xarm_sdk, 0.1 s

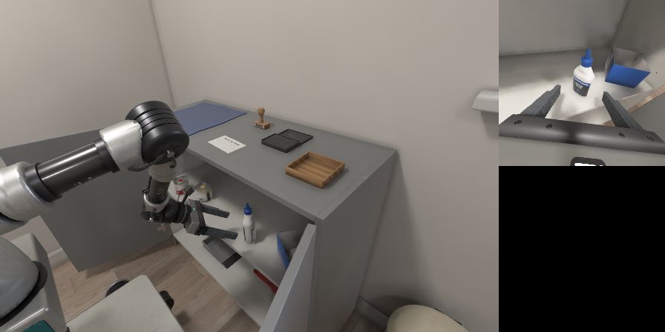R 565 22 100, 74 -34 -58, -42 -91 0, 104. Camera 199 -533 730, 57 65 -51, 72 -69 -7
arm.set_servo_cartesian([564.6, 21.7, 99.7, -179.8, -54.4, -25.2])
arm.set_gripper_position(693)

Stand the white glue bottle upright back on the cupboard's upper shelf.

arm.set_servo_cartesian([543.5, 30.8, 109.7, -180.1, -54.3, -25.3])
